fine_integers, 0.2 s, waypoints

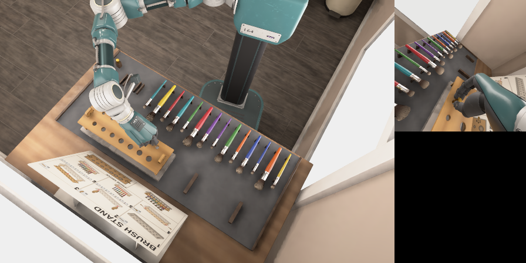R 533 -233 122, 0 -1 -100, 25 97 0, 4, tips 15 37 124, 23 54 125, 7 59 125, -9 41 57, -21 40 52. Base. Camera 849 -14 1083, -37 -7 -92, -31 95 6
53290,-23307,12194,3901,31132,-75,436,1542,3703,12449,2338,5386,12487,672,5892,12538,-947,4074,5736,-2111,3971,5246,0,0,0

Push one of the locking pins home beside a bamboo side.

53275,-22479,14030,3888,31142,-80,0,1587,4769,12122,2260,5072,12376,630,5204,12236,-1001,4131,5673,-2114,4069,5158,-3,-9,-3
